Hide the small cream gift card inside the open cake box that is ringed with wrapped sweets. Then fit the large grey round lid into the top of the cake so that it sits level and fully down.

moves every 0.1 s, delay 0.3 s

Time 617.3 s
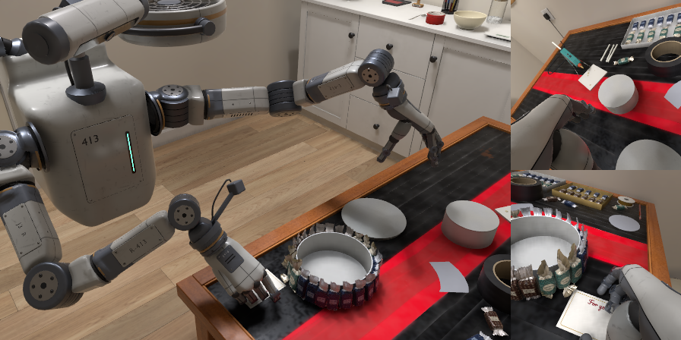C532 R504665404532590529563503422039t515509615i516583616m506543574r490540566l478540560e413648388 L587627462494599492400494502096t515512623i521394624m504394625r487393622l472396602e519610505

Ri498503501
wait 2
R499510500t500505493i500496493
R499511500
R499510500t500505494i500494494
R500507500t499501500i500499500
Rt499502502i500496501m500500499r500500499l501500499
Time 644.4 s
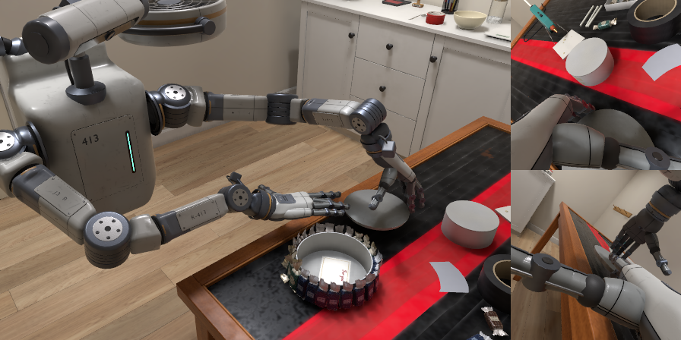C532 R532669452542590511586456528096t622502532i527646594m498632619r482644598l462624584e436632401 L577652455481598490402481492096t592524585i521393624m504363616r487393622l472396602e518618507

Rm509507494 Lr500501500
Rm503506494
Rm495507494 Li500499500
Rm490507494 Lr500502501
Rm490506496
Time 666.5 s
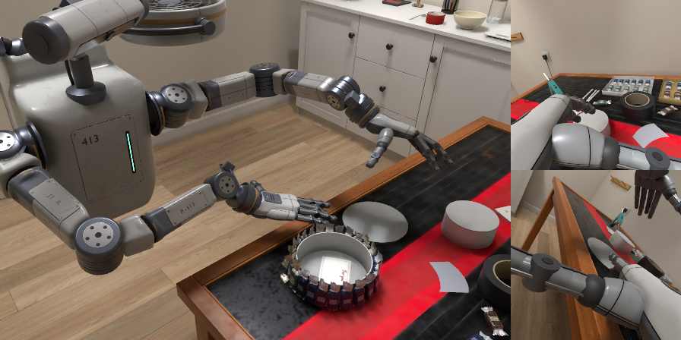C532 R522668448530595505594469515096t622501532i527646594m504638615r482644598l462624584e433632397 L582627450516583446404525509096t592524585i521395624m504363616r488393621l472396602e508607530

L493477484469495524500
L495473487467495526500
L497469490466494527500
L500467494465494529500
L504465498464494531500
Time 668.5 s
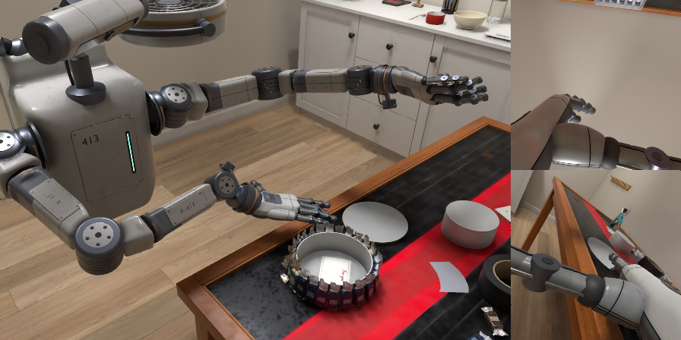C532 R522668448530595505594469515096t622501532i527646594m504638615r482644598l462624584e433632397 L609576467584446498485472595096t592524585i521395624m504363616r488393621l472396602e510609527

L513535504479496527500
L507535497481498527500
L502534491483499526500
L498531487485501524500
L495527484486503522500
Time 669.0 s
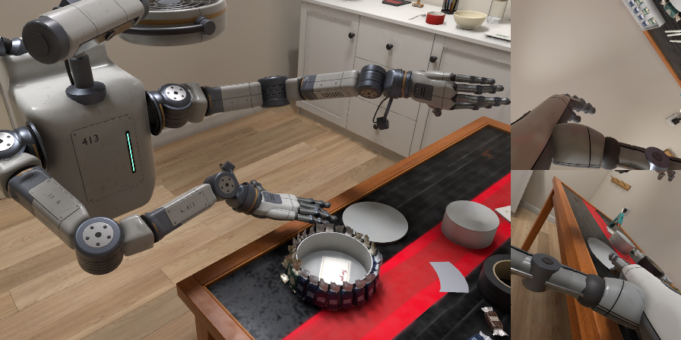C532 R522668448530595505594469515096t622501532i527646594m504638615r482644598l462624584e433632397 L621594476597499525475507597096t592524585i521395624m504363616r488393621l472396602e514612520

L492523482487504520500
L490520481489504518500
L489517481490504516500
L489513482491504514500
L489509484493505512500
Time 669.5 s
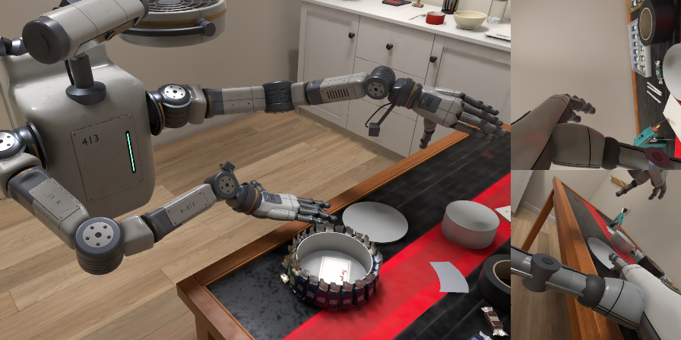C532 R522668448530595505594469515096t622501532i527646594m504638615r482644598l462624584e433632397 L620612469587547516471522593096t592524585i521395624m504363616r488393621l472396602e517613514

L490507487494505510500
L492505489495503508500e501496498
L494503492497502506500e501496498
L497501496498502503500
hold
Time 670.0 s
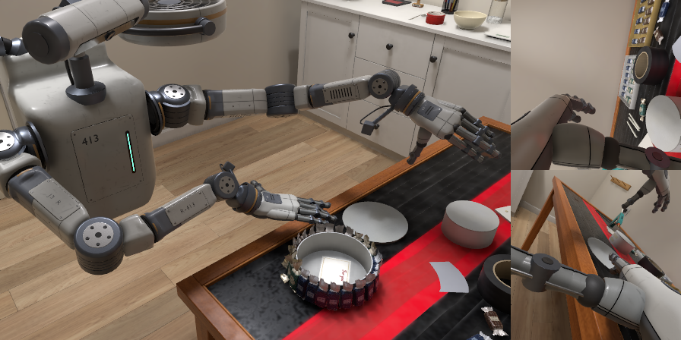C532 R522668448530595505594469515096t622501532i527646594m504638615r482644598l462624584e433632397 L613620459573569500473529592096t592524585i521395624m504363616r488393621l472396602e518614510

L500501500
hold
L500500500
hold
Lt498500503m500503501
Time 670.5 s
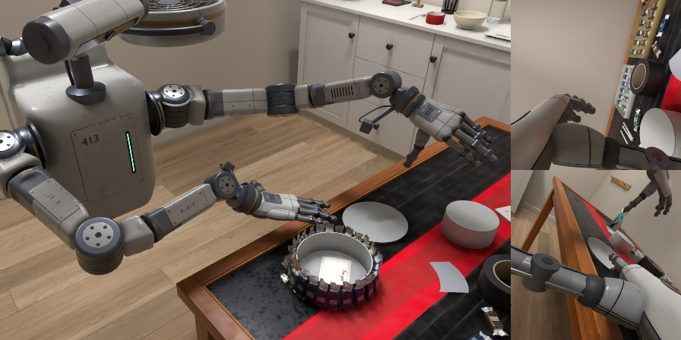C532 R522668448530595505594469515096t622501532i527646594m504638615r482644598l462624584e433632397 L612621456569572495473531591096t592524585i521395624m504363616r488393621l472396602e518613510

Lt483500515i498499500m500527509r500510502l500502501
Lt458498529i496500500m500570499r500542495l502524507
Lt436492531i495500500m502583468r501563467l506554496
Lt444488520m503558451r502550449l507560468
Lm502521462r501520457l504537455
Lt486495502r501503480l501510466
Lm500500495l500500487
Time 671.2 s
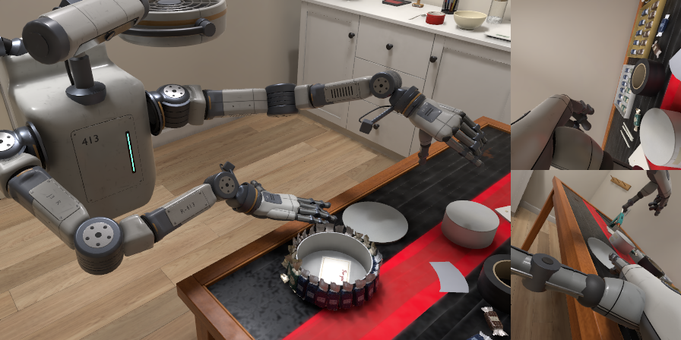C532 R522668448530595505594469515096t622501532i527646594m504638615r482644598l462624584e433632397 L612621456569572496473531591096t562524609i518394624m503418622r488425620l473412608e518613510

Lr501500498l501500496
Rt501504502 Lr500500498l501500498
Rt500527514m500503498 Lr500500498
Rt485560528i500498502m500507496 Lr500500498
Rt457580535m500512491l499499501 Lr500500498l500499499
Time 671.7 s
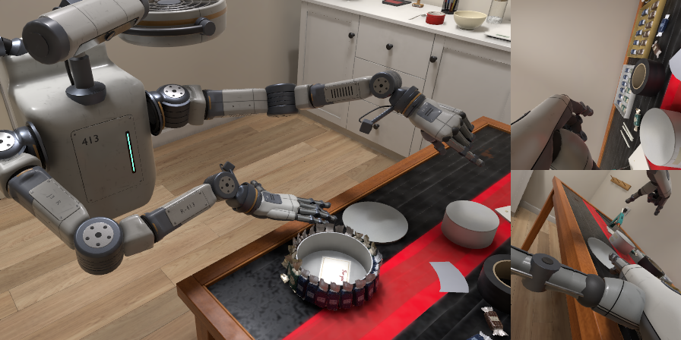C532 R522668448530595505594469515096t622501532i527646594m504638615r482644598l462624584e433632397 L612621456569572496473531591072t515512623i515395624m506456575r490460570l479462563e518613510

Rt437572527i500498502l498499501
Rm500508492 Ll500499499
hold
Rt490505500
Rt494503500 Lt501499500i500501500r500499500
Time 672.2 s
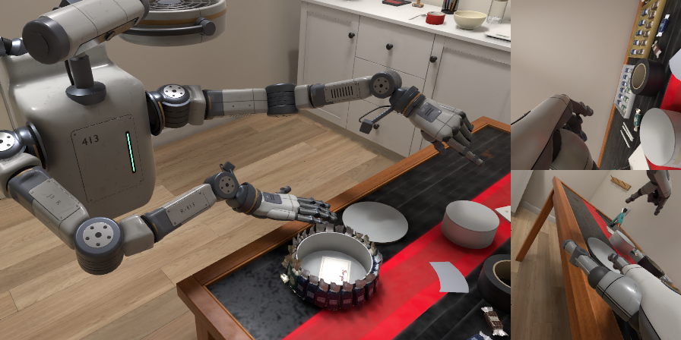C532 R522668448530595505594469515048t588584571i527644596m504649606r482644598l461623585e433632397 L612621456569572496473531591072t515512623i515395624m506456574r490460567l479461560e518613510

L497502500500500503500t501495501i500505501
R500501501500501500500 L493506501501500508500t500494501i499505501
R500501502 L488510502502501513500t500493501i500503500
R501502503 L484514503502501516500i500499499
R501502502500500499500 L483516504502501518500
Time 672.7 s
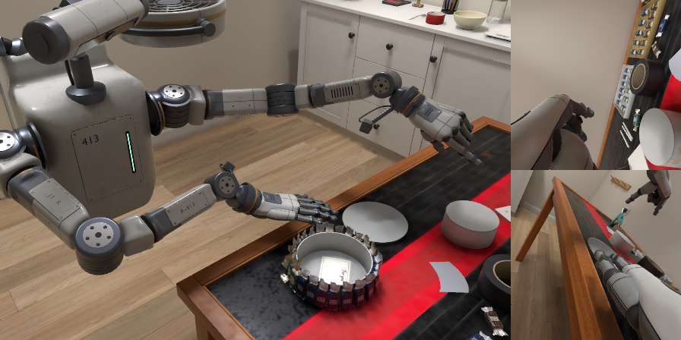C532 R522668448530595505594469515031t557603574i527644597m504654602r482644598l460623585e433632397 L611621456568574496473530591067t515510623i515400626m506456574r490460566l479461560e518613510

R501502502 L483517504503501519500i500496498
R501502502 L482518503503501519500i500496498
R501503503500501500500 L482519503503501519500i500496498
R501503502 L483521503502501519500t500496501r500500499l500500499
R501503502 L483522503502501518500t500490501i500501500m500500497r500500497l500500498
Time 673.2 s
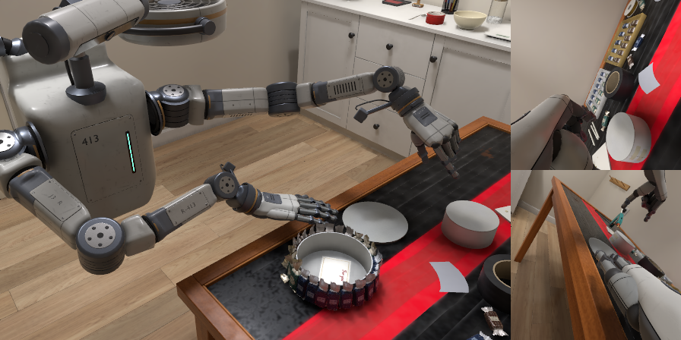C532 R522669450531595505594469514030t556604574i527644597m504654602r482644598l460623585e433633398 L603628458546589497468520593057t515503624i515407627m506456574r490460566l479461560e519611507

R502504502 L485528503503501515500t500501500i500496498m500501500r500501500l501500500
R503506502 L489535502502501511500i500495498m500500501r500500501l500500501
R503507501 L494537502501500506500i500493498l500500501
R503507501 L498533501
R503506500 L499525500
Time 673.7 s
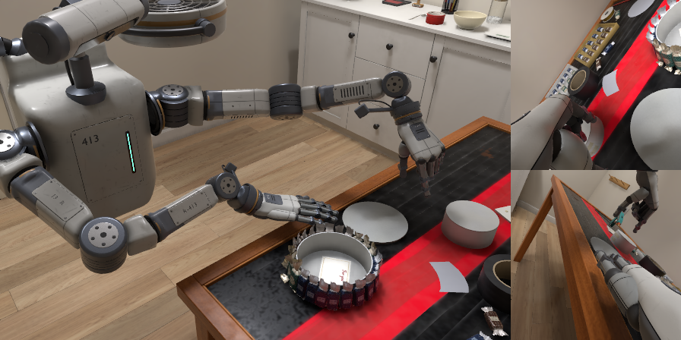C532 R523671451531595505594468513030t556604574i527644597m504654602r482644598l460623585e434634399 L592642460511599501466503594050t515498625i515409628m506457573r490460565l479461559e520611501

R502504500 L499519500i500493498
R501502500 L500510500t500492501i499500500m500500498r500500499l500500499
R500501500 L500504500t500483501i500509501m500500497r500500497l501500497
Lt500479501i500516502m500500497
Lm500500497r500500497l501500497
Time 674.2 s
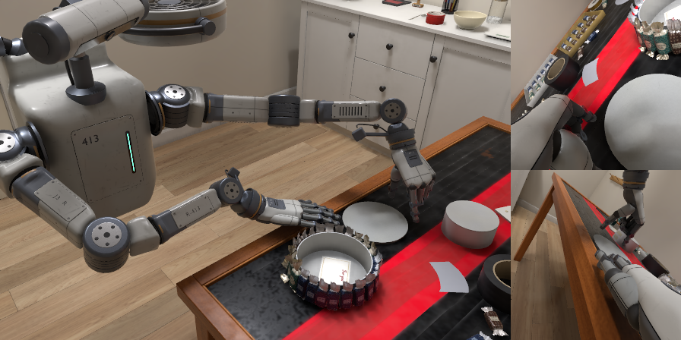C532 R525674451531595505594468513030t556604574i527644597m504654602r482644598l460623585e434635401 L590658460506600502466500594057t515503625i516406627m506456574r490460566l479461560e519617503

Lt500515499i500488497m500500503r500500502l500501501
Li500483496l501503500
Lt500517498m500500503
Li500493498l501502500
Li500495498
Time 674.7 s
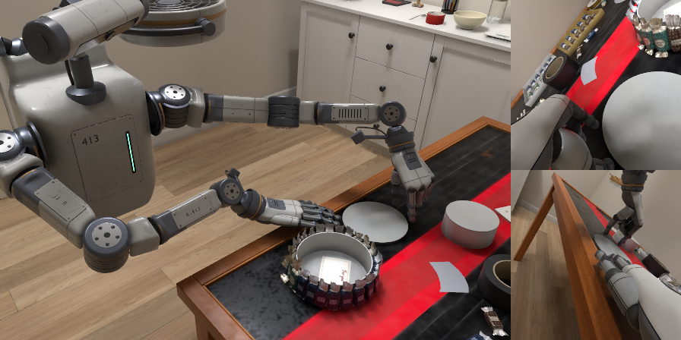C532 R525674451531595505594468514030t556604574i527644597m504654602r482644598l460623585e434636401 L590659460506600502466500594035t515487626i515417629m506456571r490460563l479461557e519618503

Li500496498
Li500496498
Li500496498
Li500496498
Li500495498
Li500495498
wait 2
R500501500 L500501500
R501504500 L500504499
R501508500 L499508498499500500500
R501508500 L499509497
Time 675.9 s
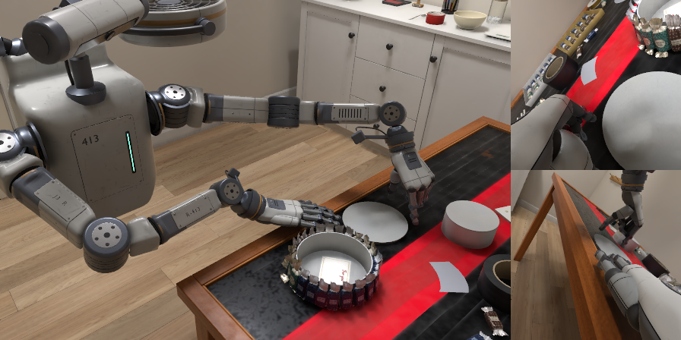C532 R525674451531595505594468513030t556604574i527644597m504654602r482644598l460623585e434636401 L590659460506600502465500594057t515503624i515407627m506456574r490460566l480464558e519618503

R501506499 L499507498
R501504499 L499504498
R500503500 L500502500
R500503501 L500502500i500496498
R500503500 L500502500i500496498
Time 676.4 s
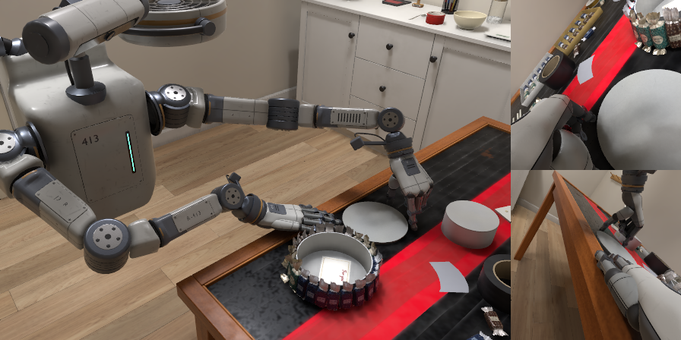C532 R525677451531595505594468514030t556604574i527644597m504654602r482644598l460623585e434637402 L589662459506600502466501594057t515503624i515407627m506456574r490460566l480464558e519620503

Li500496498
R500502500m500499501 Li500496498
Li500496498
Ri501499502 Li500496498
Li500496498
R502501500i501499501m501499502 L498502500i500496498
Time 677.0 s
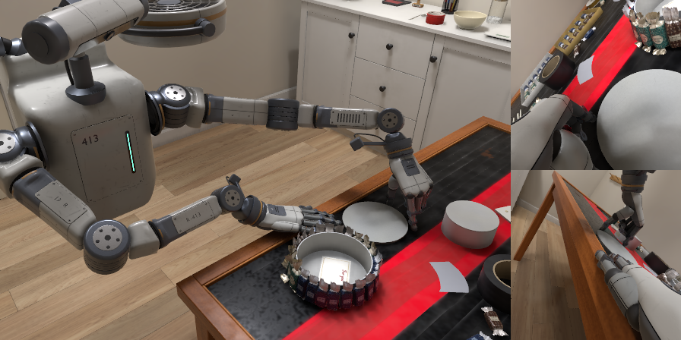C532 R525678451532595505594468513030t555604574i526644596m504654601r482645597l460623585e434638402 L589662459506600501465501594057t515504624i515407627m506456574r490460566l480464558e519620503

R503500500i501496504 L496502499
R504500500t500500501i500495505 L495502499
R504502500499501501500i501498501m500499500 L496502498
Ri501500498m500500499 L497502499
R501504500i501501497 Li501500500
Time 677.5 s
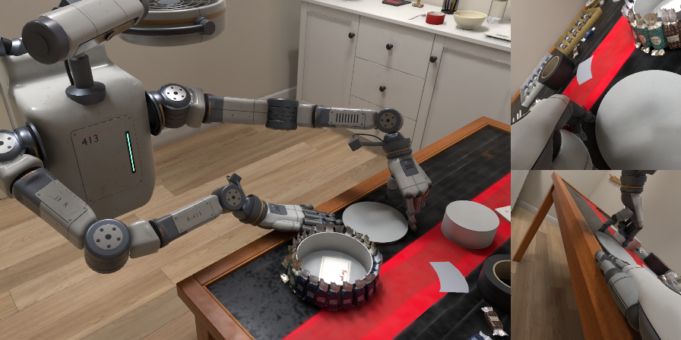C532 R526678451533594505593467513030t556604574i526643598m505653603r482645597l460623585e434638403 L588662459507600501465501594057t515504624i515407627m506456574r490460566l480464558e518620505

Ri502501497
Ri502501497
Ri502501497m499500500
Ri502501496 Li501499500
Ri502501495
R500501501502499502500i501501495
R500500501505499502500i499500501m500500501
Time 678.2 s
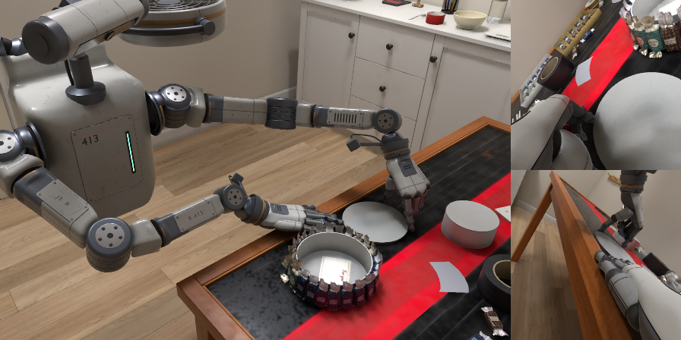C532 R527678451533594505594467512029t555604575i526642599m505653602r482645597l460623585e435638403 L587662459507600501465501594057t514504624i515408627m506456574r490460566l480464558e518621506

R501500501505500501500
R501501501503500501500i499499503 L498502499
Rm500497503
R501500500m501496504r501500500
Rm501497502
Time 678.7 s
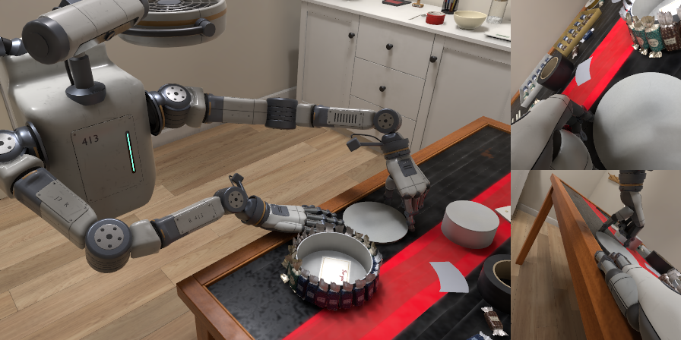C532 R527678452531594510594468512030t555604575i527643596m504654601r482645597l460623585e434638403 L587662459507600501465501594057t514504624i515407627m506456574r490460566l480464558e518620506

Rm501500500
Rm500499500
hold
Rm500499501
Rm500498502
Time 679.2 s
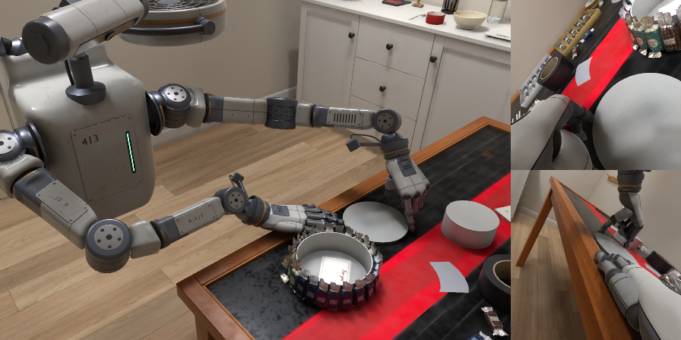C532 R527678452532594511594467511030t555604575i527643597m505653602r483645597l460623585e434638403 L587662459507600501465501594057t514504624i514407627m506456574r490460566l480464558e518621507

R500500500500500500500 L500500500500500500500
hold
Rm500499502
hold
Rm500498503
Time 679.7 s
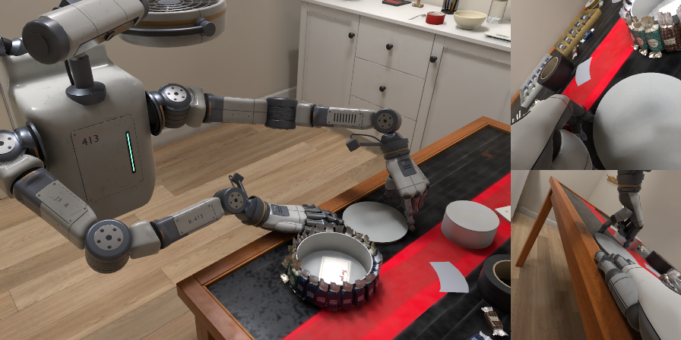C532 R527678452532594511594467511030t555604575i527643597m505653601r483645597l460623585e434638403 L587662459507600501465501594057t514504624i515407627m506456574r490460566l480464558e518621507

Rm499499502
R501501500
L499501499
R501500500m500499501
hold
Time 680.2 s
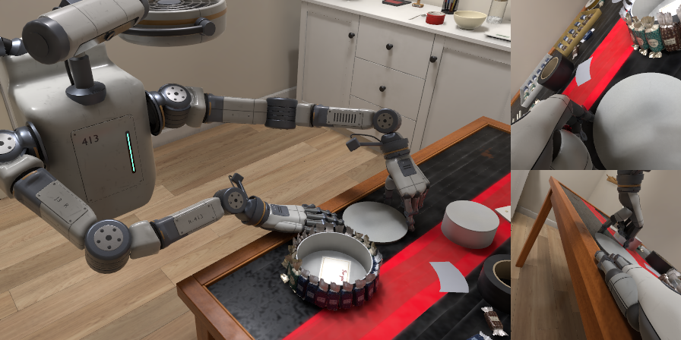C532 R527678452532594511594467511030t555604575i527643597m504653602r483645597l460623585e434638403 L587662459507600501465501594057t514504624i515407627m506456574r490460566l480464558e518621507

L499501500
Rm500501499
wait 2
R501500500500500500500m500501498 L499499500500500502500
R502499500500500499500 L500498500499500504500
R502497500500500498500 L500496500499501504500
R501495500499500498500 L500494499499501504500
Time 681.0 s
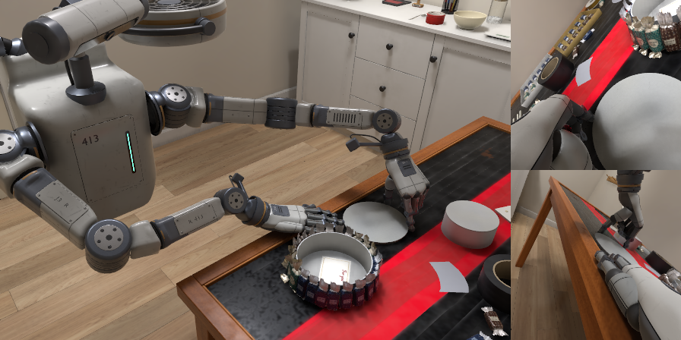C532 R527678452532594511594467511030t555604575i527643597m504653603r483645597l460623585e434638403 L587662459507600501465501594057t514504624i515407627m506456574r490460566l480464558e518621507

R501492500m500502498 L499490500499500503500
R501489500498500500500 L499488500
R500487500 L499487500
R500487500498499500500m500502497 L499488500
R501492500m500503497 L500492500
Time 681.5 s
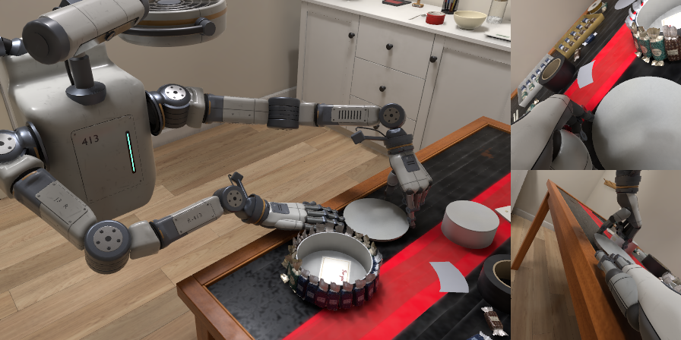C532 R528675452535593510593464511029t555604575i527643597m504652603r483645597l460623585e434639403 L587659459500600499465501594058t514504624i514406627m506456574r490460566l480464558e519619503

hold
hold
Rm500503496
R500498500m500502497 L499498500
R500493500m500503496 L498493499
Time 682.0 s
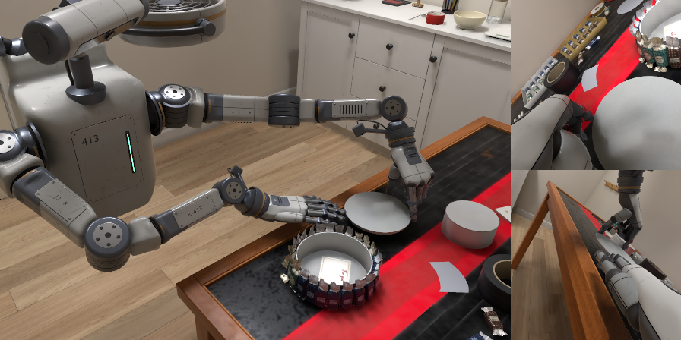C532 R528671452535593508592464512030t555604575i527643597m504654602r483645597l460623585e435636402 L587655459500600499465501594058t513504624i515406627m506456574r490460566l480464558e519617502

R499487499m500501498 L497487497
R497480496500501500500 L495481494500501500500
R494475493500502500500e501481488 L492476490500502500500
R490475490500503501500m500501499e499476483 L488474484500503500500
R486478487500504501500e496479482 L485477478500505500500
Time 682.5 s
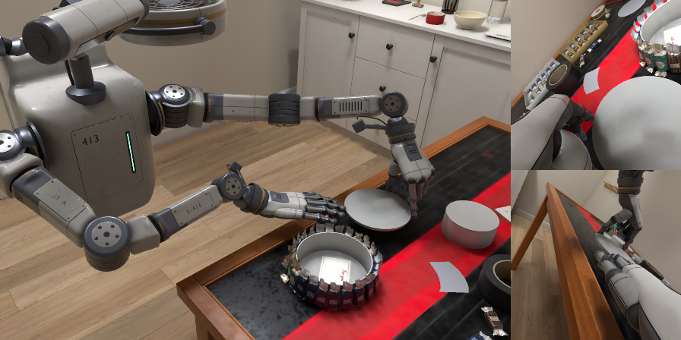C532 R528669451535593508592464512030t555604575i527643597m504654601r483645597l460623585e435635401 L587653458500600499465501594058t513504624i515406627m506456574r490460566l480464558e519616502

R483483485500505501500m500501499e492484481 L482483474500506501500
R482488484500505500500e490485481 L481488472500506501500
R484493485500505501500m500502498e490491485 L482493474500505500500
R487496488500504501500e491496489 L484496478500505500500
R490498491500503501500 L488499483
